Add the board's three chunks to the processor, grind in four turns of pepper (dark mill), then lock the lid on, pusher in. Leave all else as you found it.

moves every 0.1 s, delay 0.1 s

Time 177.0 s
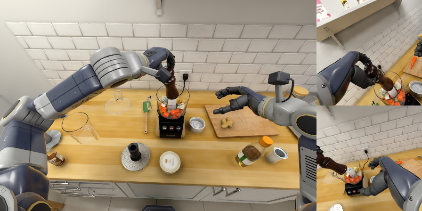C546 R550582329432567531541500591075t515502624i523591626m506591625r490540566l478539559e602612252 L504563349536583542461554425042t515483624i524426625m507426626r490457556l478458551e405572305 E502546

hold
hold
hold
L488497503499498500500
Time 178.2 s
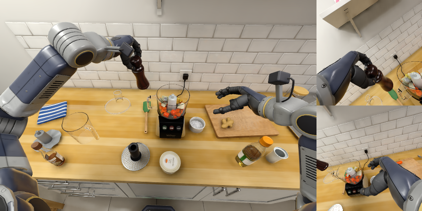C546 R551576334432567531541499591075t515502624i523591626m506591625r490540566l478539559e603606256 L472554369523587543476548415042t515483624i524426625m507426626r490457556l478458551e393564300 E502546

L455518518498490502500e486509483
L457523517497491502500e491513486
L459527517497491502500e493515487
L460529517498491501500e494515487
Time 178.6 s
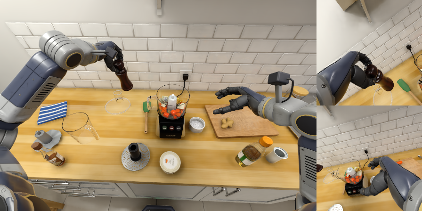C546 R559583331432567531541499591075t515502624i523591626m506591625r490540566l478539559e611613253 L460570374514590541487543411042t515483624i524426625m507426626r490457556l478458551e395575290 E502546

L460529517498490501500e496515489
L460528517497490502500e497512491
L461528516497491502500e498510493
L460528516497491501500e499510494
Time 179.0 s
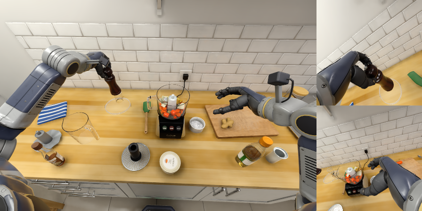C546 R559583331432567531541499591075t515502624i523591626m506591625r490540566l478539559e611613253 L442583383507592539500539408042t515483624i524426625m507426626r490457556l478458551e393581285 E502546

L460528517497491501500e500508496
L460528517498491501500e502508498
L460528517498490501500t502478495i499510499m499511496e503508500
L460528516497490501500e504506502
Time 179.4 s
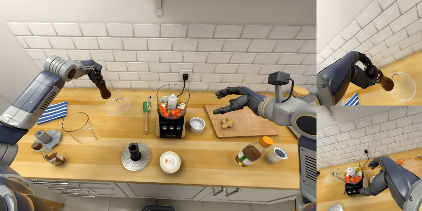C546 R559583331432567531541500591075t515502624i523591626m506591625r490540566l478539559e611613253 L424597391500594535512535407042t515483624i524426625m507426626r490457556l478458551e392585282 E502546

L460528517497491501500e505504505
L461528517498491500500e506503507
L461528517498491500500e508503510
L462527516497491501500e509499513
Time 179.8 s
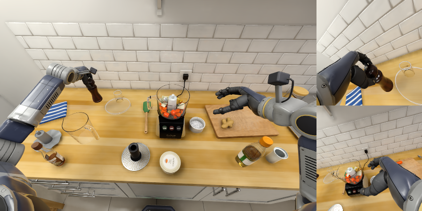C546 R559583331432567531541499591075t515502624i523591626m506591625r490540566l478539559e611613253 L406610398495595530525531408041t516483624i524426626m506426625r490457556l478458551e394587284 E502546

L466525515497491501500
L475522511499494501500
L486520506500497500500
L495519501500498500500
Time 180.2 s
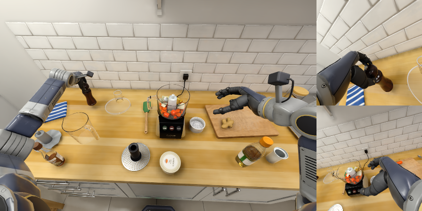C546 R559583331433567531541500591075t515502624i523591626m506591625r490540566l478539559e611613253 L393622404492596526534527410041t516483624i524426626m506426625r490457556l478458551e398587288 E502546

L499517499
L501513499
L501508499
L501505499
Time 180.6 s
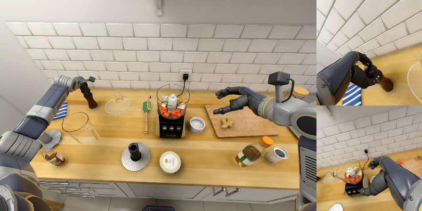C546 R559583331433567531541499591075t515502624i523591626m506591625r490540566l478539559e611613253 L392629405491596526535527410041t516483624i524426626m506426625r490457556l478458551e400591289 E502546

L501504499
L501502498t500478496i498510498
hold
hold
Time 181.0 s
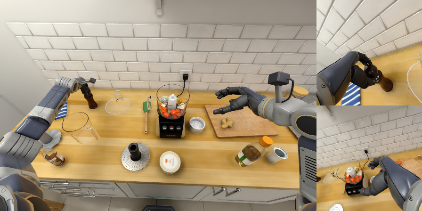C546 R559583331432567531541499591075t515502624i523591626m506591625r490540566l478539559e611613253 L392630405491596526535527410041t515482624i524426626m506426625r490457556l478458551e400592289 E502546

hold
hold
hold
hold
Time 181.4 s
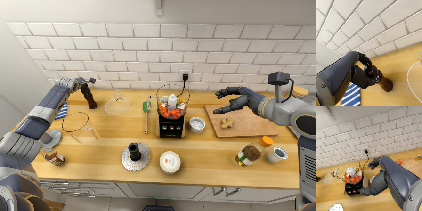C546 R559583331432567531541499591075t515502624i523591626m506591625r490540566l478539559e611613253 L392630405491596526535527410041t515482624i523426626m506426625r490457556l478458551e400592289 E502546

hold
hold
hold
hold
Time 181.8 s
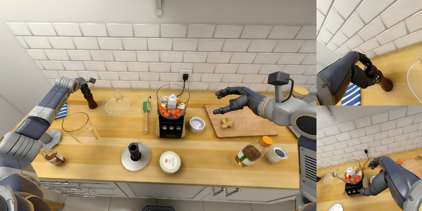C546 R559583331432567531541499591075t515502624i523591626m506591625r490540566l478539559e611613254 L392630405491596526535527410041t515482624i523426626m506426625r490457556l478458551e400592289 E502546

hold
hold
hold
hold
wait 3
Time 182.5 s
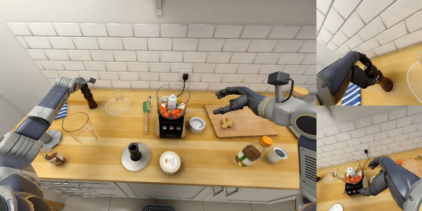C546 R559583331432567531541499591075t515502624i523591626m506591625r490540566l478539559e611613254 L392630405491596526535527410041t515482624i523426626m506426625r490457556l478458551e400592289 E502546

hold
hold
hold
hold
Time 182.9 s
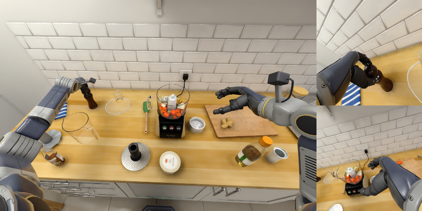C546 R559583331432567531541499591075t515502624i523591626m506591625r490540566l478539559e611613254 L392630405491596526535527410041t515482624i523426626m506426625r490457556l478458551e400592289 E502546

hold
hold
hold
hold
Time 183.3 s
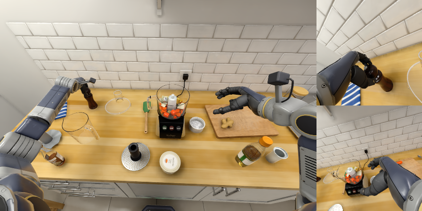C546 R559583331432567531541499591075t515502624i523591626m506591625r490540566l478539559e611613254 L392630405491596526535527410041t515482624i523426626m506426625r490457556l478458551e400592289 E502546

hold
hold
hold
hold
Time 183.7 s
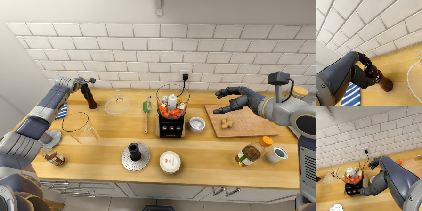C546 R559583331432567531541499591075t515502624i523591626m506591625r490540566l478539559e611613254 L392630405491596526535527410041t515482624i523426626m506426625r490457556l478458551e400592289 E502546

hold
hold
hold
hold
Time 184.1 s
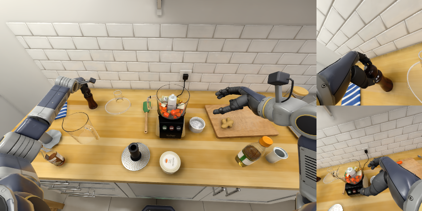C546 R559583331432567531541499591075t515502624i523591626m506591625r490540566l478539559e611613254 L392630405491596526535527410041t515482624i523426626m506426625r490457556l478458551e400592289 E502546

Lm501510497
hold
hold
hold
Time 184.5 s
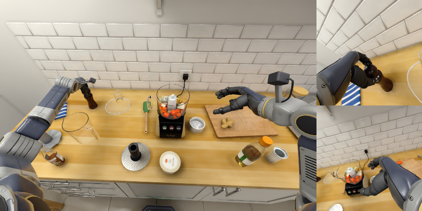C546 R559583331432567531541499591075t515502624i523591626m506591625r490540566l478539559e611613254 L392630405491596526535527410041t515482624i523426626m506425625r490457556l478458551e400592289 E502546

hold
hold
hold
hold
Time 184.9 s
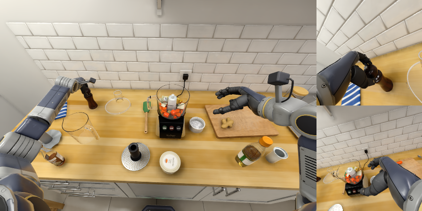C546 R559583331432567531541499591075t515502624i523591626m506591625r490540566l478539559e611613254 L392630405491596526535527410041t514482624i523426626m506425625r490457556l478458551e400592289 E502546

hold
hold
hold
hold
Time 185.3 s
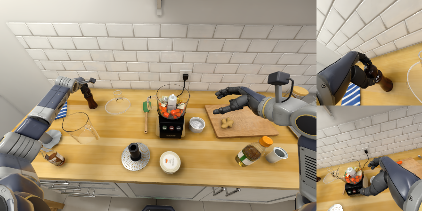C546 R559583331432567531541499591075t515502624i523591626m506591625r490540566l478539559e611613254 L392630405491596526535527410041t514482624i523426626m506425625r490457556l478458551e400592289 E502546

hold
hold
hold
hold
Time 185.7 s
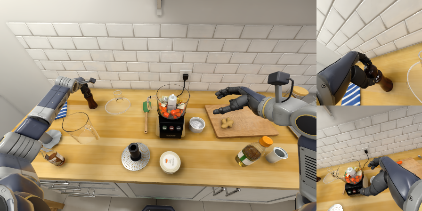C546 R559583331432567531541499591075t515502624i523591626m506591625r490540566l478539559e611613254 L392630405491596526535527410041t514482624i523426626m506425625r490457556l478458551e400592289 E502546

Lt503478495i499511497
hold
hold
hold
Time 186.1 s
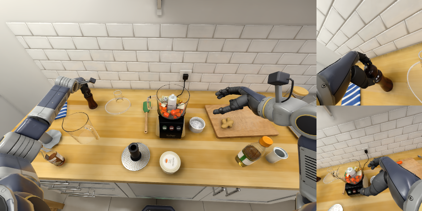C546 R559583331432567531541499591075t515502624i523591626m506591625r490540566l478539559e611613253 L392630405491596526535527410041t515482624i524426625m507425625r490457556l478458551e400592289 E502546

hold
hold
hold
hold
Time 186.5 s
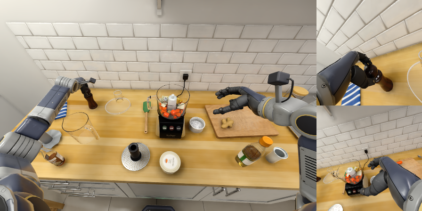C546 R559583331432567531541499591075t515502624i523591626m506591625r490540566l478539559e611613254 L392630405491596526535527410041t515482624i524426625m507425625r490457556l478458551e400592289 E502546

hold
hold
hold
hold
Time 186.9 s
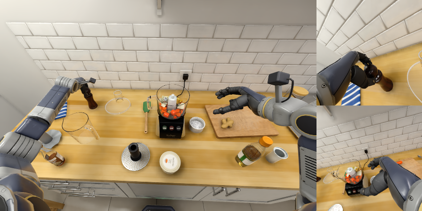C546 R559583331432567531541499591075t515502624i523591626m506591625r490540566l478539559e611613253 L392630405491596526535527410041t515482624i524426625m507425625r490457556l478458551e400592289 E502546

hold
hold
hold
hold
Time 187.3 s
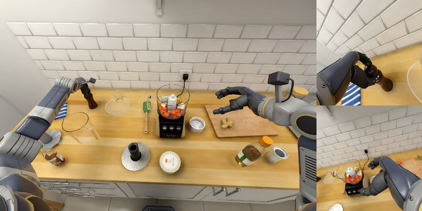C546 R559583331432567531541499591075t515502624i523591626m506591625r490540566l478539559e611613253 L392630405491596526535527410041t515482624i524426625m507425625r490457556l478458551e400592289 E502546

hold
hold
hold
hold
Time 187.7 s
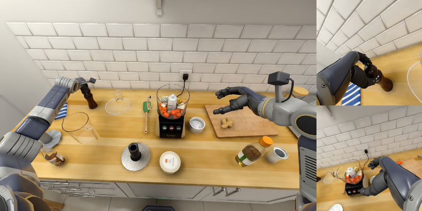C546 R559583331432567531541499591075t515502624i523591626m506591625r490540566l478539559e611613253 L392630405491596526535527410041t515482624i524426625m507425625r490457556l478458551e400592289 E502546

hold
hold
hold
hold
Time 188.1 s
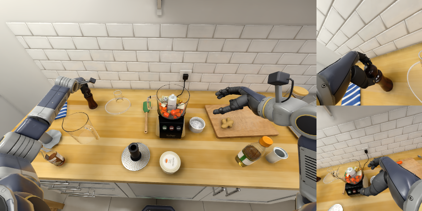C546 R559583331432567531541499591075t515502624i523591626m506591625r490540566l478539559e611613253 L392630405491596526535527410041t515482624i524426625m507425625r490457556l478458551e400592289 E502546

hold
hold
hold
hold
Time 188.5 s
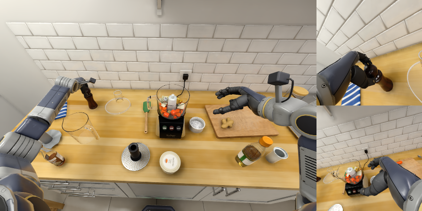C546 R559583331432567531541499591075t515502624i523591626m506591625r490540566l478539559e611613253 L392630405491596526535527410041t515482624i524426625m507425625r490457556l478458551e400592289 E502546

hold
hold
hold
L500499499500500500500
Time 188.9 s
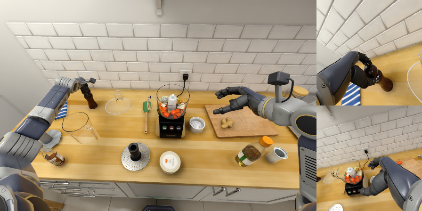C546 R559583331432567531541499591075t515502624i523591626m506591625r490540566l478539559e611613253 L392630405491596526535527410041t515482624i524426625m507425625r490457556l478458551e400592289 E502546

hold
hold
hold
hold
